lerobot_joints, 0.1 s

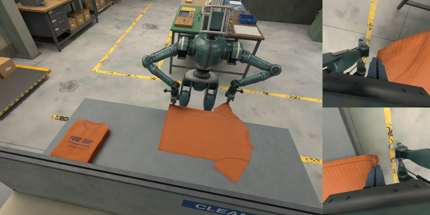R joints 73 56 -112 120 -118 65 -17, 321 -224 831, -2 1 -100, -100 1 2, 2. L joints 59 73 -110 140 -135 68 -14, 207 254 843, -1 -1 -100, 100 -2 -1, 3. Torso joints 461. Base. Camera 1468 -164 1906, -71 -10 -70, -17 98 3
{"right_j1.pos": 73.0, "right_j2.pos": 56.0, "right_j3.pos": -112.1, "right_j4.pos": 120.5, "right_j5.pos": -117.8, "right_j6.pos": 65.1, "right_j7.pos": -17.1, "right_grip.pos": 2, "left_j1.pos": 59.2, "left_j2.pos": 73.2, "left_j3.pos": -109.8, "left_j4.pos": 140.1, "left_j5.pos": -135.4, "left_j6.pos": 68.0, "left_j7.pos": -13.7, "left_grip.pos": 3, "t1.pos": 461.0, "forward.pos": 0.0, "left.pos": 0.0, "turn_left.pos": 0.0}

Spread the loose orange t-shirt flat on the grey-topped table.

{"right_j1.pos": 73.7, "right_j2.pos": 56.2, "right_j3.pos": -111.6, "right_j4.pos": 120.7, "right_j5.pos": -117.3, "right_j6.pos": 65.6, "right_j7.pos": -17.4, "right_grip.pos": 0, "left_j1.pos": 61.8, "left_j2.pos": 73.6, "left_j3.pos": -107.8, "left_j4.pos": 140.7, "left_j5.pos": -130.8, "left_j6.pos": 69.8, "left_j7.pos": -15.6, "left_grip.pos": 4, "t1.pos": 461.0, "forward.pos": 0.1, "left.pos": 0.0, "turn_left.pos": 0.0}
